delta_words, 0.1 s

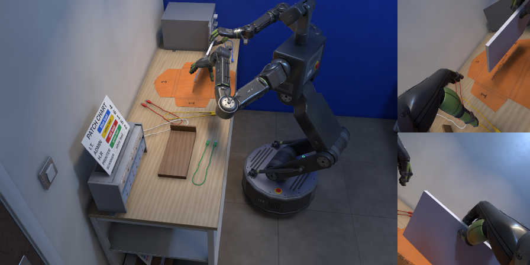R 43 1086 1906, -75 66 -1, -66 -75 -7, 6, tips 13 34 124, 16 56 125, 4 53 125, -12 50 119, -27 51 109. L -15 1120 1631, -11 99 9, 81 14 -57, 96, tips 15 12 123, 21 -106 124, 4 -106 125, -13 -107 122, -28 -104 102. Base. Camera 1351, -2 69 72, 100 4 0

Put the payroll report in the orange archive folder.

R up 1 tipaway 0 close 6t502526490i503480490m501497498r502495498l500501500 L left 22 down 50 away 14 tipnear 1 ccw 3 tipright 2t500500500i500500500m500500500 B500500500
